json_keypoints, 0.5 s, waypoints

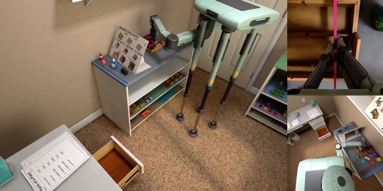R 546 310 823, 5 -11 -99, -92 -40 -1, 4. Base. Camera -964 1124 1695, 66 -30 -69, -41 -91 1
{"arm": {"points": [539.8, 323.7, 941.7, 557.3, 315.1, 822.7, 535.3, 305.6, 822.6]}, "base": [0.0, 0.0, 0.000]}

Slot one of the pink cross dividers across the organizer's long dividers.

{"arm": {"points": [537.8, 327.8, 932.1, 554.3, 316.3, 813.4, 535.9, 308.4, 813.3]}, "base": [-0.7, 0.3, 0.000]}
